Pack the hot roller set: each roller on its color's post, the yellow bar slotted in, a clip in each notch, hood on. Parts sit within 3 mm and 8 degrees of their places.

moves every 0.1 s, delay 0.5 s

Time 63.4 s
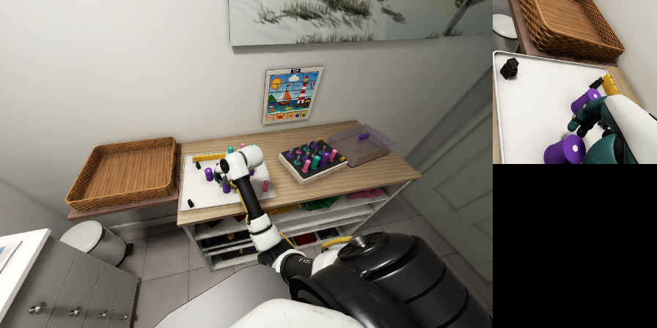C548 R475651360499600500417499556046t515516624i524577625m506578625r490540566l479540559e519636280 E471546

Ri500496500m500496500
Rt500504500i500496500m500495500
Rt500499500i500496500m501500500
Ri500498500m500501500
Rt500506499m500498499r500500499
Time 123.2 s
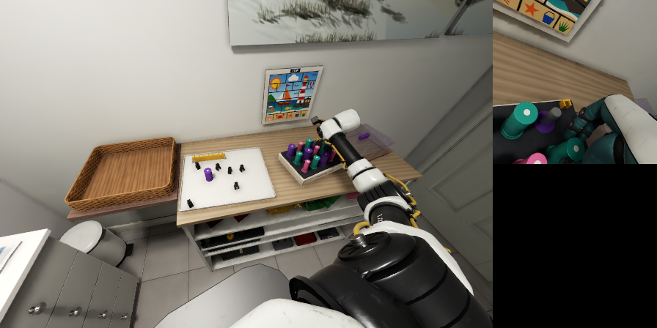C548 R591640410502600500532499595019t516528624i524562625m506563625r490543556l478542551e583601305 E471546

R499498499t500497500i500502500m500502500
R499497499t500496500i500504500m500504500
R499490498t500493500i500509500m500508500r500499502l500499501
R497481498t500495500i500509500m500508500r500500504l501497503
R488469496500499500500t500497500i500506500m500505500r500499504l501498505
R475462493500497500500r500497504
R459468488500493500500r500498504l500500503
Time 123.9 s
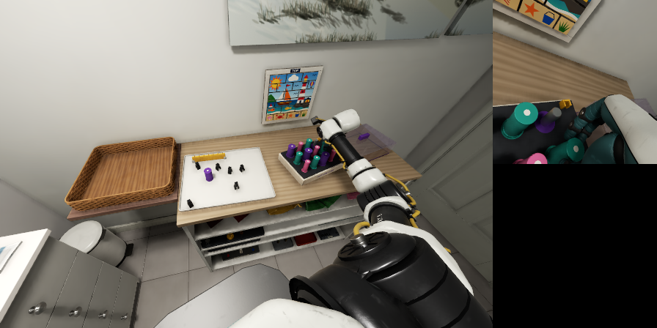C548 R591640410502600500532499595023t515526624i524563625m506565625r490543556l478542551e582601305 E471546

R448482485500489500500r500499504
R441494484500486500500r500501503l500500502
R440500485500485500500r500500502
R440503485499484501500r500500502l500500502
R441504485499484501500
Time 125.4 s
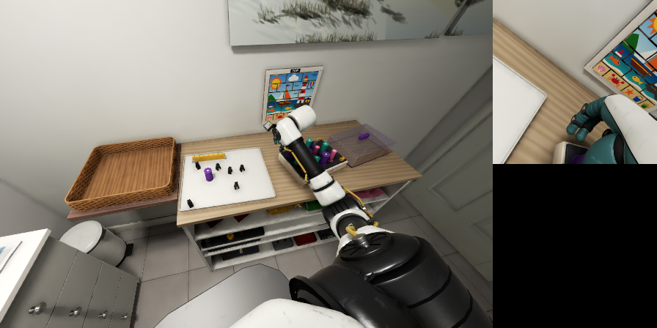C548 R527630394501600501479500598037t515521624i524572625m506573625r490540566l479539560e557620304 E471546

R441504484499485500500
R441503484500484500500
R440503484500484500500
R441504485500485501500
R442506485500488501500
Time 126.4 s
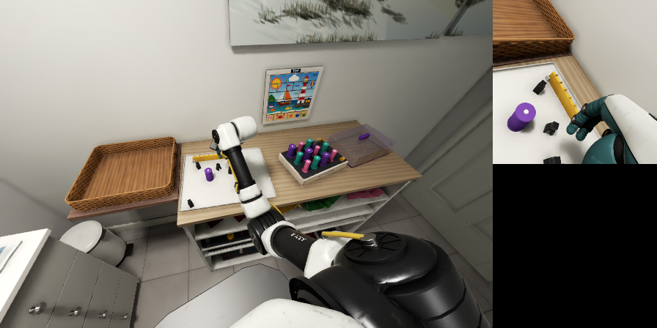C548 R467636379500600500431500572037t515521624i524572625m506573625r490540566l479539560e506624296 E471546

R500499499
hold
hold
R500503499t500495500i500505500m501505500
R500510499
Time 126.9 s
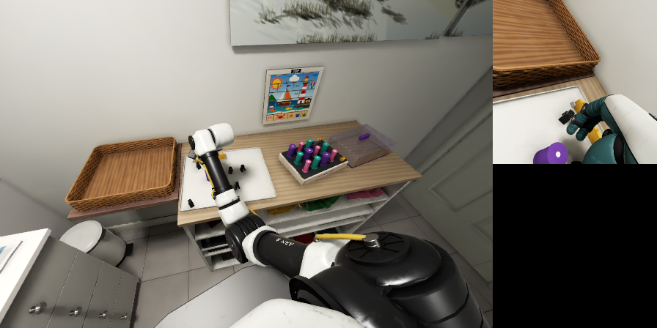C548 R455640376500600500428500569037t515521624i524572625m506573625r490540566l479539560e498622292 E471546

R501519499t500496500
R500524499m500501500
R500522499
R499515498
R499506499
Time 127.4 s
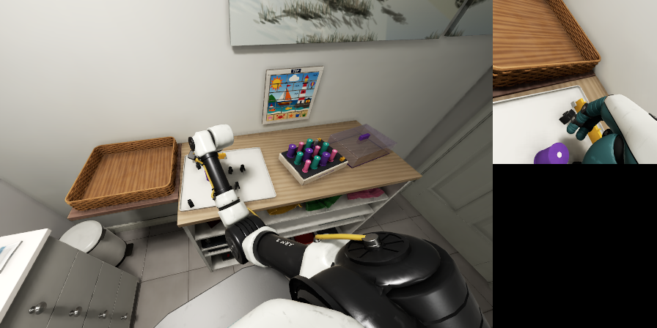C548 R455642376500600500428500569043t515517624i524576625m506576625r490540566l479539560e498623292 E471546

hold
R500498499
hold
hold
hold
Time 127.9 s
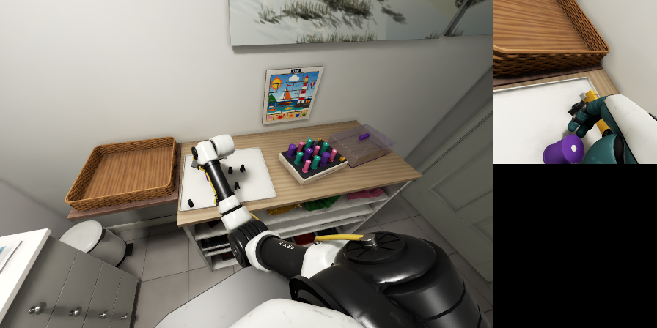C548 R455651376500600500428500569046t515516624i524577625m507577625r490540566l479539560e500625290 E471546

Rt500506500i500495500m500495500
hold
Ri500495500m500495500
Rt500505500i500495500m500495500
Rt500504500i500495500m500495500
Rt500504500i500495500m500495500
Rt500504500i500495500m500495500
Rt499500500i500495500m500500499
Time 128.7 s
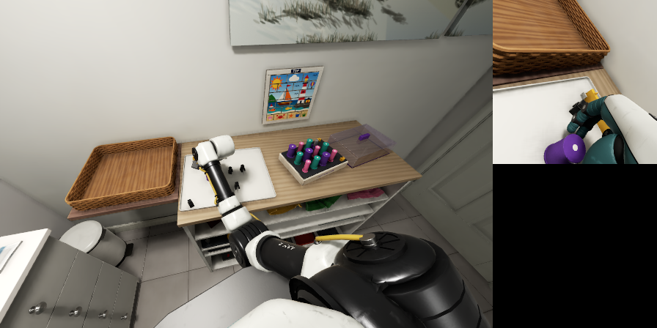C548 R455651376500600500428500569037t515521625i524573625m506573625r490540566l479539560e500625290 E471546

Rt500504499i500499499m500498499
Rt501510498i499497499m500496499r500500498l500500498
Rt501513497m500495499r500500497l500500497
Ri499496499l501500497
R499497498i499494499m499494498r500500497l501501497
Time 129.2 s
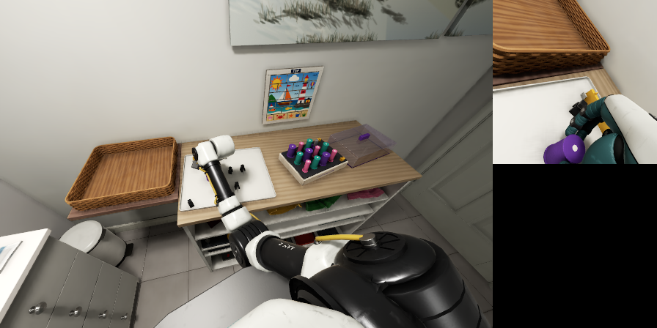C548 R455651376500600500428500569029t515523625i524567626m507568626r490540566l479539560e500625290 E471546

R500490499r500500497
R502480500l500500498
R511465503500502500500m500494498r500500497l500500498
R523457507500504500500
R538460512500507500500r500500497l500501498
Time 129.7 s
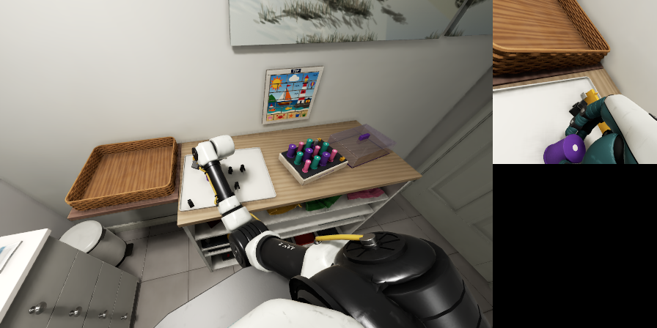C548 R455651376500600500428500569027t515525624i524567625m506568626r490540563l479539556e500625290 E471546

R549470516500509500500
R555480518500511500500
R558485519500512500500r499501498l500501499
R558489519500512499500
R557489519500512499500
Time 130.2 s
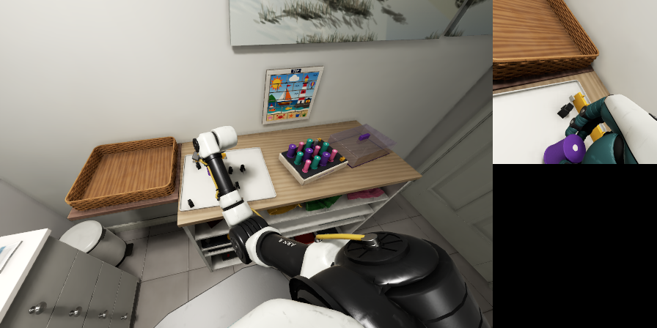C548 R464636379500600500431500573027t515525624i523567626m506568625r490540559l479540553e504623296 E471546

R557489518500512500500r500502499l500501499
R557489518500512500500
R557490518500512500500
R558489519500512500500
R559489519500513499500
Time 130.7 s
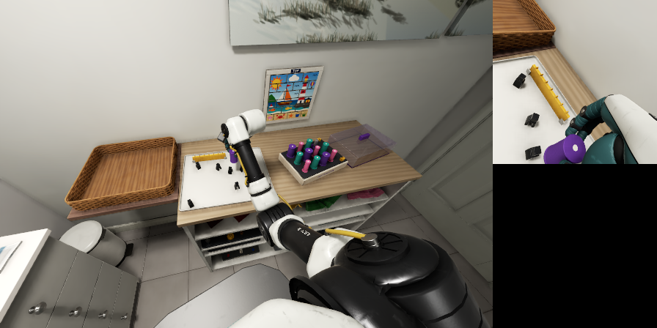C548 R488630388500600500445500584027t515525624i523567626m506568625r490541557l478541552e525623305 E471546

R558489519501513499500
R557489519501512500500
R557489519501512500500
R557488519500512500500
R557489518500512500500
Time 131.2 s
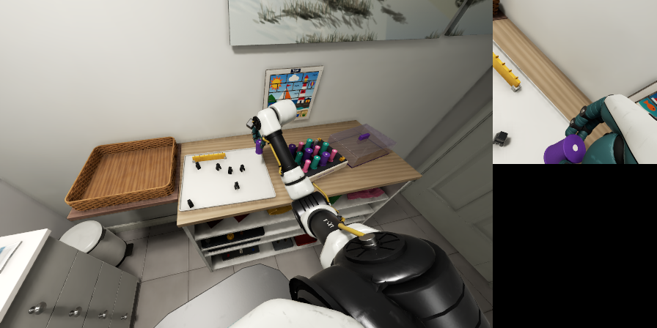C548 R520625399500600499466500594027t515525624i523567626m506568625r490543556l478542551e550616311 E471546

R558488519500513500500
R558489519501513499500t500512497i500493498m500493498
R557491519501512499500t500514497
R557495518501510499500i499492498m500492498
R553506517500507500500m500492497
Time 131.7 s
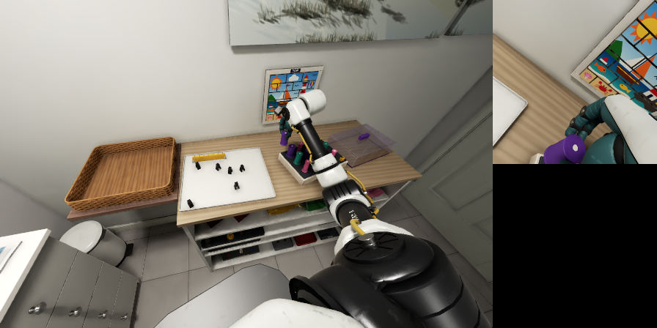C548 R545621408500600500484500599027t515525624i523567626m506568625r490543556l478542551e567605313 E471546

R546517514500505500500t501515496
R530523509i499493498
R513521503
R502513500
hold
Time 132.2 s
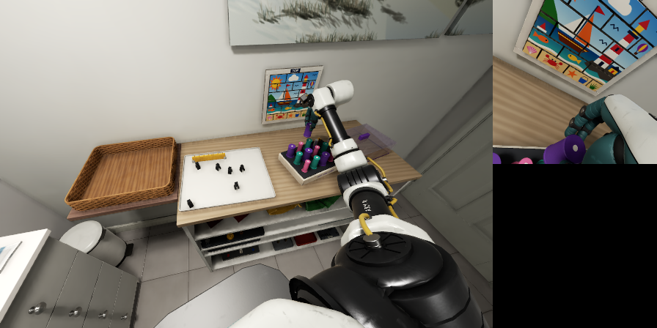C548 R574618418500600500504500600026t515525624i524566625m506568626r490543556l478542551e571594318 E471546

hold
hold
hold
R499500498501500499500
R499502498
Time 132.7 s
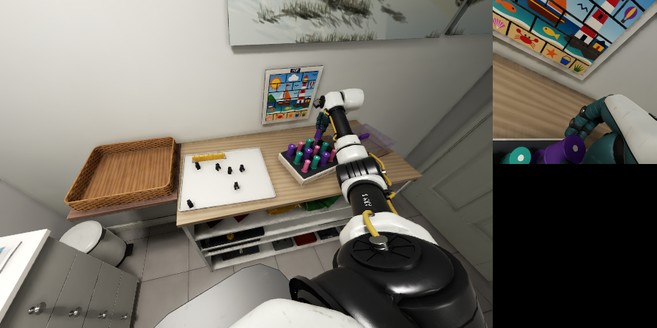C548 R585627422499600500507500600026t515525624i524566625m506567625r490543556l478542551e569593319 E471546

R499505498501500499500
R500507498
R500512498t502515496
R500516498
R499519498
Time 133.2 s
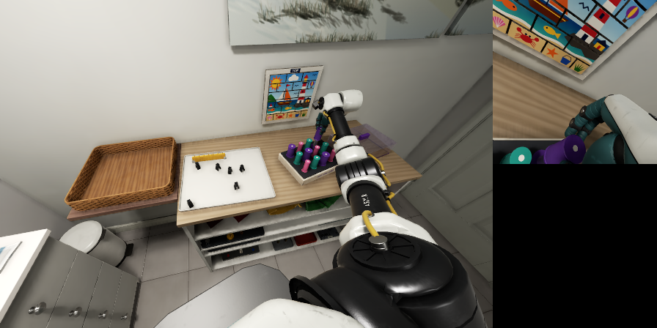C548 R585628422501600501507499600026t515525624i524566625m506567625r490543556l478542551e569594319 E471546

R499518498
R499514498
R499509497
R499503497
hold
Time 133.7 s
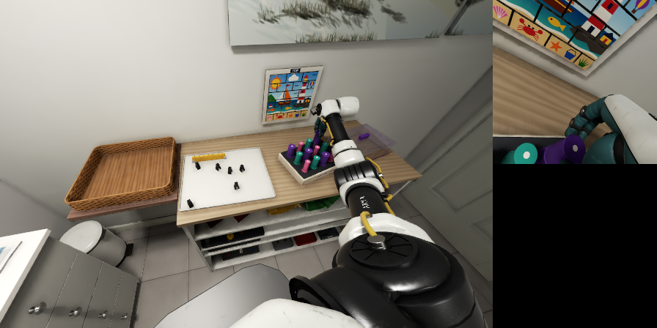C548 R585635422501600501507499600026t515525624i524566625m506567625r490543556l478542551e568596318 E471546

hold
Rt501508499i499497499m500496499
R499498498t500499500i500499500m500499500
Rt500498500i500502500m500502500
R499496498t500496500i500504500m500504500
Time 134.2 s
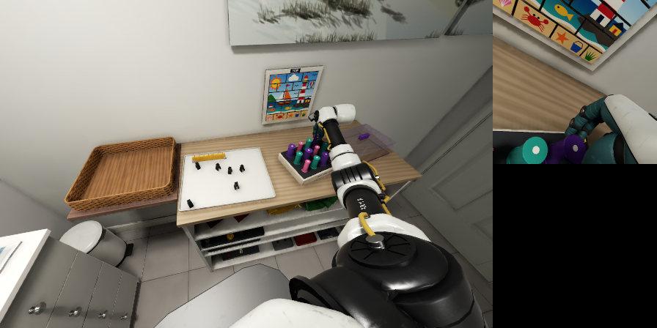C548 R585640422501600501507499600028t515524625i524566625m506568625r490543556l478542551e567597318 E471546

R499490498t500493500i500510500m500508500r500499502l500499501
R498481498m500508500r500497503l501498505
R488470497t500497500i500505500m500505500r500498506l500498503
R475464495500499501500m500501500r500499504l501498506
R459472494500498502500r500500503
R448485493500497504500r500500502l501499504
R441499492500497505500r500500502
R441504492500496506500r500500502
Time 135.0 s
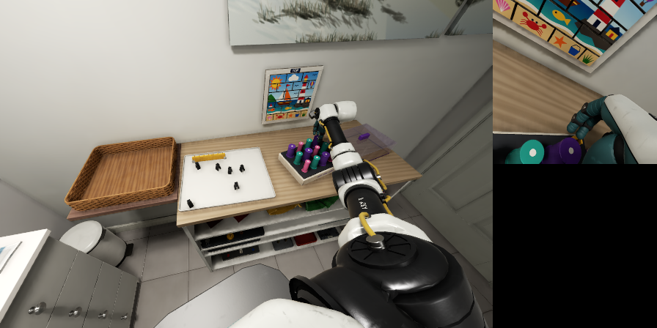C548 R583634422501600501507499600044t515517624i524576626m506576625r490540559l478540554e568597318 E471546

R441507492500496506500r500500502l500500501
R442507493500496506500r500500502
R441507493500496505500
R441507493500496505500r500500501
R441507493500497506500
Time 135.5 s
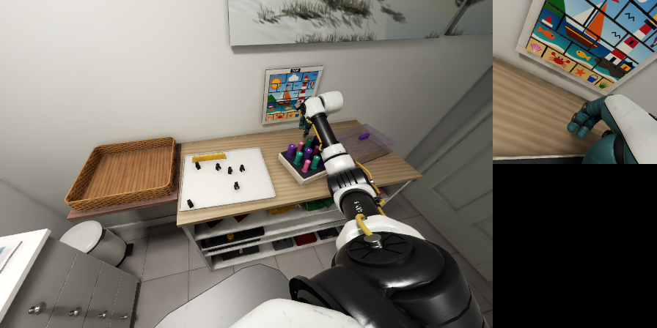C548 R559628419495600501502499600043t515518624i524576625m506576625r490540564l479539559e564603317 E471546

R441508493499497506500
R442508492499496506500
R441508492499496505500
R442507493500496505500
R441507493500496505500
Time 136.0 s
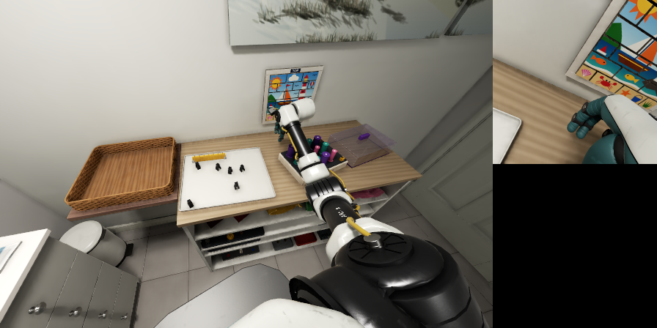C548 R530633416485599500496499600043t515518624i524576625m506576625r490540566l479539560e549611316 E471546

R442507493500496506500
R441507493499496506500
R442508493499497505500
R442508493499497505500
R443509492500497504500
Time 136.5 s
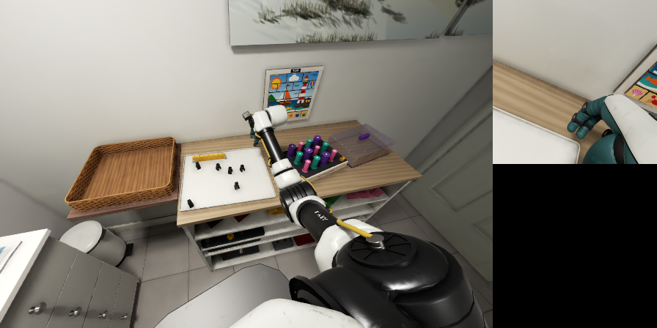C548 R501637413476597498489500599043t515518624i524576625m506576625r490540566l479539560e531615314 E471546

R448509493500498503500
R459510494500499502500
R475508496
R488505498
hold
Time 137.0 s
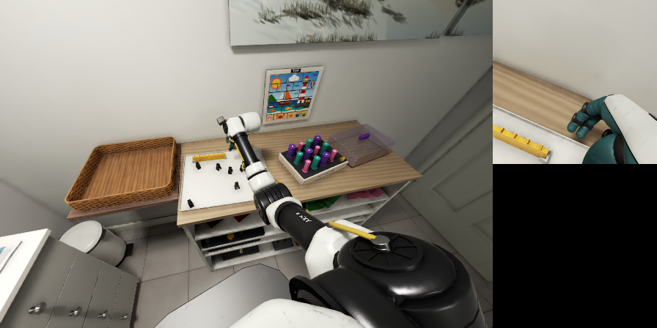C548 R469643410468594494483500599043t515518624i524576625m506576625r490540566l479539560e513613313 E471546

hold
R500498498
hold
R499501498t500511500i500489500m500489500
R497506498t500505499i500498499m500498499
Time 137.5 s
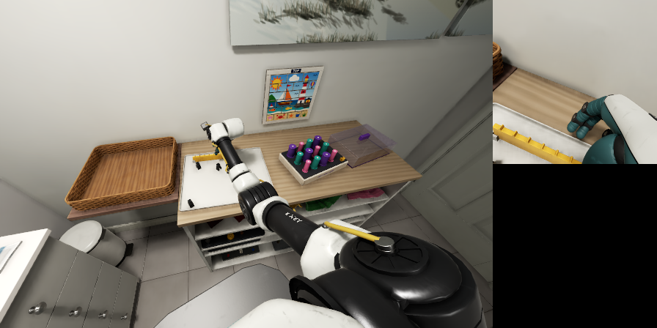C548 R460646409466594494483500598043t515518624i524576625m506576625r490540566l479539560e505610312 E471546

R494514498t500504500i500496500m500496500
R491522497t500504500i500495500m500495500
R491523497t500503500i500496500m500496500
R493518497t500504500i500495500m500495500
R496509498t500503499m500498499
R498503498t500507498i499496499m500496498r500500498l500501498
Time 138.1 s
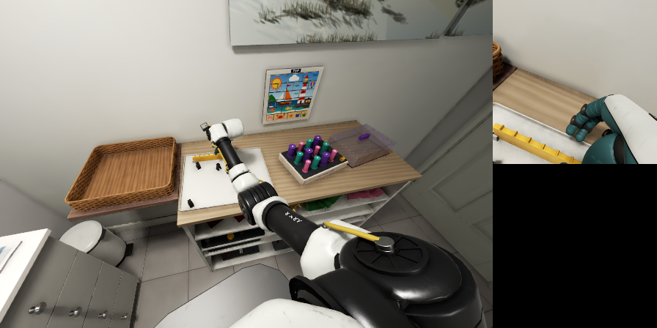C548 R459648409467594494483500598031t515524624i524570625m506570625r490540566l479539560e505610311 E471546

Rt500501500i500499500m500499500r500500501l501500500
Rt500505499i499497499m500497499r500500499l500500499
Rt500498501i500501500m500501501r500500501l500500501
Rt500501501i500497501m500497501
Rt500501501i501498501m500497501
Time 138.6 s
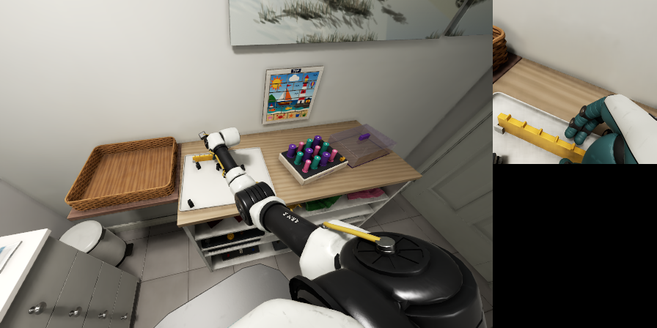C548 R456657408466594494483500598022t515528624i524565625m506565625r490540566l479539559e503610311 E471546

Rt500503500i500496500m500496500
Rt500504500i500494500m500495500
Rt500504500i500494500m500495500
Ri500495500m500495500
Rt500504500i500494500m500495500
Rt500499500i500498500m500497500
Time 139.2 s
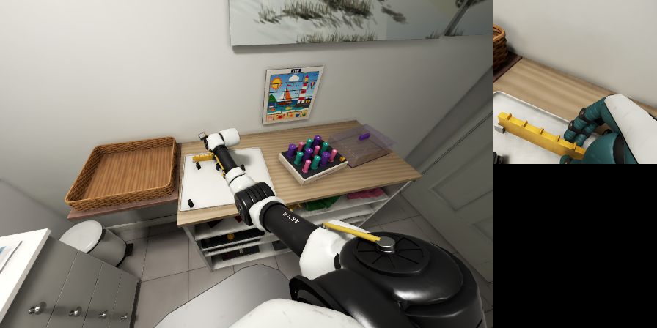C548 R456657408466594494483500599013t515532624i524561626m506561625r490540566l478539559e503610311 E471546

Rt500506498i499496498m500497498
Rt501514495i498493496m499495496r500500497l501500497
R500497498t502520493i498492496m499493496
R500490498t502518493m499493496r500500497
R500479499i498491497m500492497r500500497l501500498
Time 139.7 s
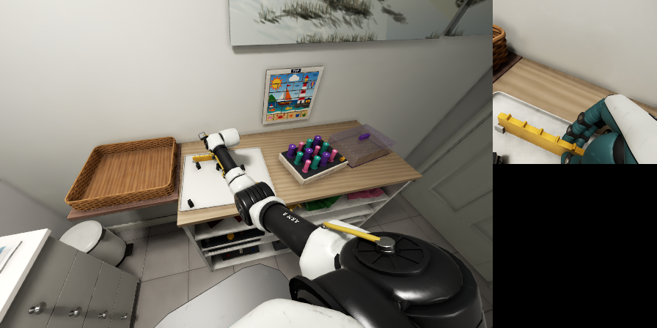C548 R456657408466594494483500599005t515535625i524555627m506555626r490540566l478539559e503610311 E471546

R504463499500501500500m500492496r500500497l501500498
R510451499500503500500t502516494l500500498
R523448499500506500500i498490496r500500497l500500498
R536455498500509500500
R549467498500513500500r500501497l500501498
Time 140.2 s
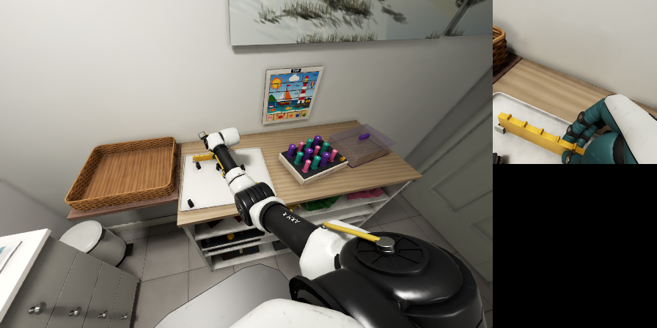C548 R456654408466594494483500599002t515537624i524555625m506555625r490540562l479539556e503610311 E471546

R556479498500515500500
R560488499500516500500
R560492499500516500500r499501499l500501499
R560494498500516500500
R560494498500516500500
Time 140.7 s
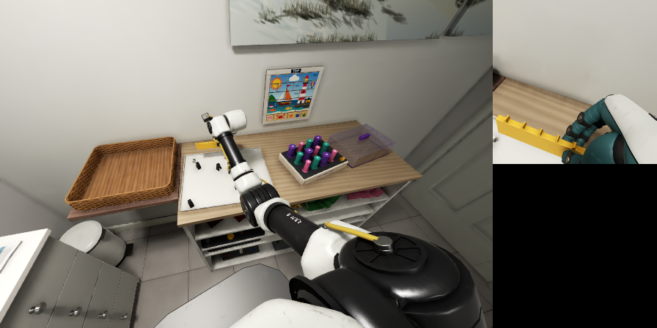C548 R472633408466594500498500600002t515537624i524554625m507555625r491540558l479540553e509613311 E471546

R559494498500515500500r500502499l500501499
R560494499500516500500
R561494498499516500500
R559494498500516500500
R559493498500516499500
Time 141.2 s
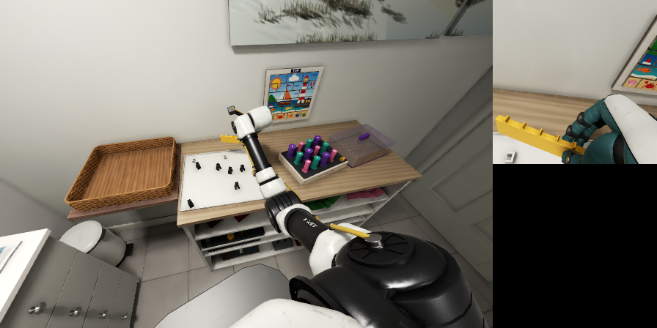C548 R499630408466594508522500597002t515537624i524554625m507555625r490541557l478541552e528619309 E471546

R559494499500516499500
R560493499500516500500
R560494498500516500500
R559493498500515500500
R560494498500516499500
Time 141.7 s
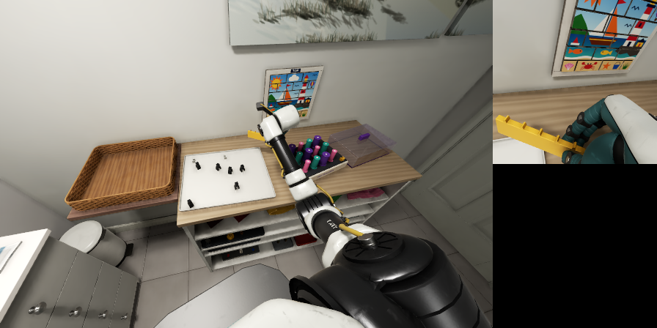C548 R528628409470594517548500588002t515537624i524554625m507555625r490543556l478542551e550619308 E471546

R559494499500516499500
R559494499500516500500
R559493499500516500500
R560495498500516500500
R559500498500514500500
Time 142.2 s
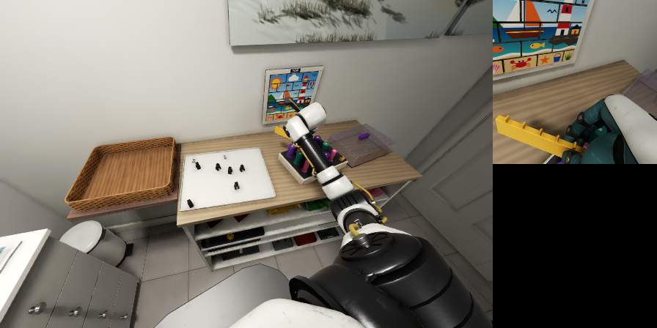C548 R558626409475594524570500572002t515537624i524554625m507555625r490543556l478542551e572610305 E471546

R556507499500511499500
R549521499500508499500
R537532499
R521532498
R509525498
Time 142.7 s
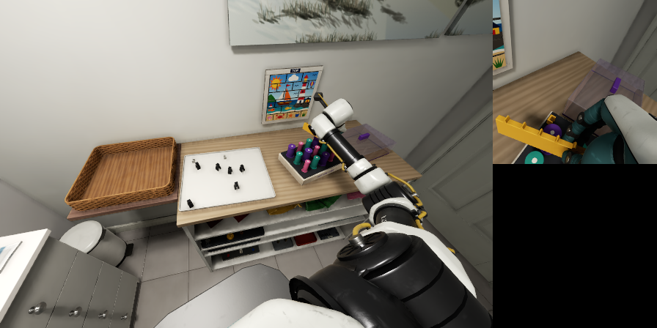C548 R588625409482594530586500551002t515537624i524554625m507555625r490543556l478542551e587597303 E471546

R501512498
R498503499
R499498499500501500500
hold
hold
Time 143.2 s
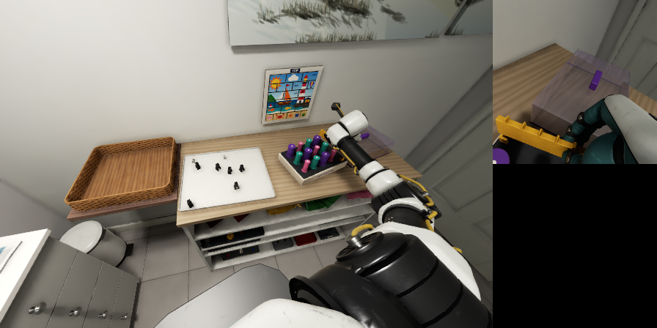C548 R605638409485594530589500545002t515537624i524554625m507555625r490543556l478542551e588598301 E471546

R499498498501500499500
R498498498502501499500
R498497498502503498500
R498497499502504498500
R498498499502503498500
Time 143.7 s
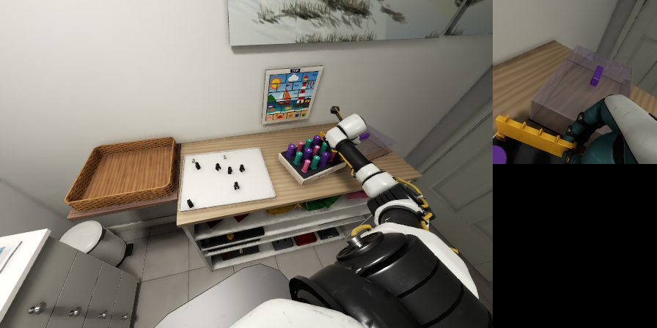C548 R605639409485594530590500544002t515537624i524554625m507555625r490543556l478542551e587599301 E471546

R499499499501502499500
R499500498499501498500t503516494m499491496
R500500499496500497500
R499502499495500498500
R498502500496500499500
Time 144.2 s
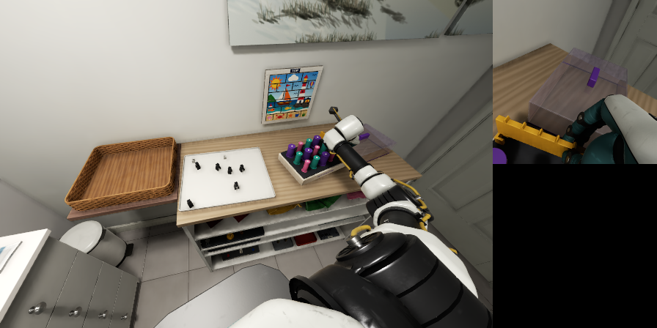C548 R605639409489593534591496540002t515537624i524554625m507555625r490543556l478542551e586601301 E471546

R498504499
R499504499500500499500
R499503500
R498501501
R498501501501500501500
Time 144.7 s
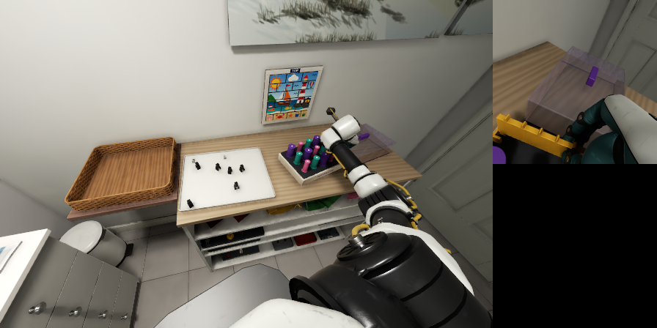C548 R605641409492595529592496540002t516537624i524554625m507555625r490543556l478542551e582603303 E471546

R499503499503500501500
R500505498504500502500
R500506497504500502500
R500505497503500502500
R500504497503500501500
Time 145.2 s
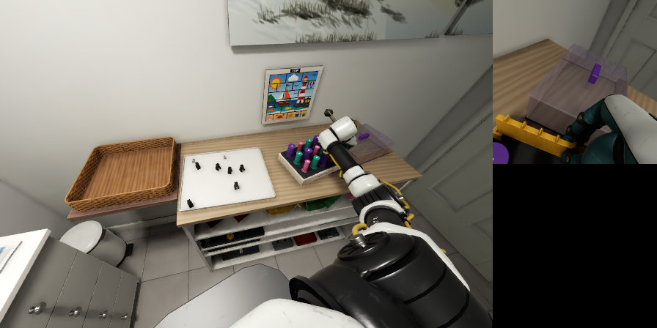C548 R604643410492595529592496540002t516537624i524554625m507555625r490543556l478542551e580604304 E471546

hold
R499500498
hold
hold
hold
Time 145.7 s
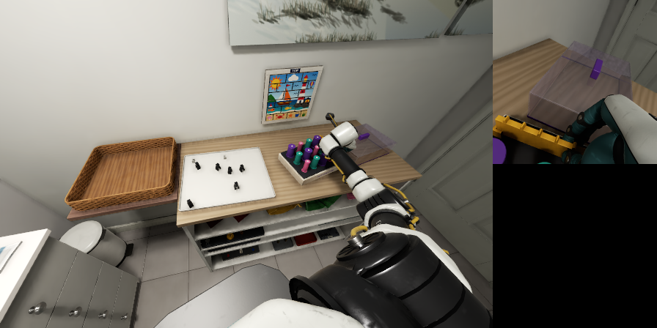C548 R605647409489593535592496540002t516537624i524554625m507555625r490543556l478542551e583605301 E471546

hold
R499498499t502512496i498493497m499493496
Rt501504499i499498499m500498499
R499497499t500499500i500501500m500501500
R499496499t500497500i500503500m500503500
R499489499t500495500i500505500m500505500
R499480499t500493500i500508500m500508500r500498504l501498502
R496464498t500496500i500506500m500506500r500499503l500499503
R492454497t500499500m499503500r500498507l501498506
R485462496l500499503
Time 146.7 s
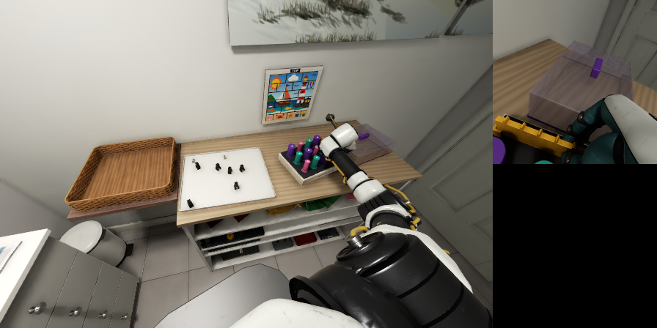C548 R605646410489593535592496539006t515535624i524556626m507557625r490543556l478542551e583605300 E471546

R482478496r500500504
R486493497r500500502l500500502
Rr500500502
hold
Rr500500502l500500502
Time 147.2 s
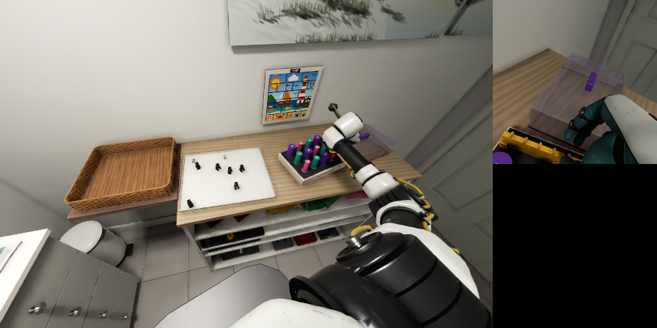C548 R602631409490593535592495539018t516530624i524563625m506564625r490541562l479540556e589597301 E471546

hold
Rt499499501i499502501m500499500
Rt499490502i499512502m499493496
Rt499475502i496527502m499482477
Rt500464500i493536499m500480459l501500500
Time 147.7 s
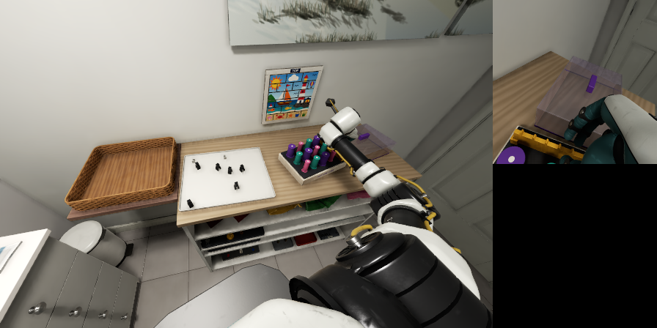C548 R598630409489593535592496539018t516531624i524563625m506564625r490541566l478540559e588598301 E471546

Rt501466497i494530496m501488458
Ri495517496m501498476
Rm501500491
Rt500497499m500501495
hold
R495496498t499511501i499488501
